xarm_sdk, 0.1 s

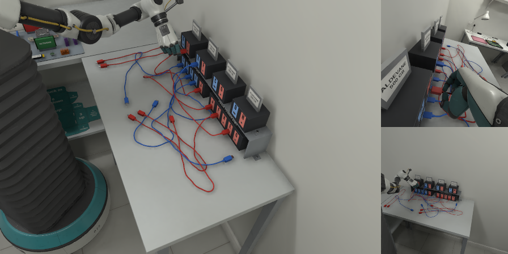R 553 -447 117, 24 -29 -93, -74 -67 1, 0, tips 14 37 107, 19 51 108, 7 45 63, -10 43 56, -22 42 51. Base. Camera -350 -954 825, 60 28 -75, 48 -87 6
arm.set_servo_cartesian([552.8, -446.8, 117.1, 179.2, -22.2, -47.8])
arm.set_gripper_position(0)
arm.move_thumb(13.9, 36.6, 106.8)
arm.move_index(19.2, 51.1, 108.2)
arm.move_middle(6.7, 44.7, 62.7)
arm.move_ring(-9.9, 42.9, 56.1)
arm.move_little(-21.7, 41.7, 50.9)
base.move(0.0, 0.0, 0.0)

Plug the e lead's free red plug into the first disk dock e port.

arm.set_servo_cartesian([554.3, -447.8, 118.4, 179.3, -22.5, -47.8])
arm.move_thumb(18.5, 48.5, 99.8)
arm.move_index(21.1, 40.1, 100.4)
arm.move_middle(6.6, 44.6, 63.1)
arm.move_ring(-10.0, 43.1, 55.7)
arm.move_little(-21.0, 40.9, 51.8)
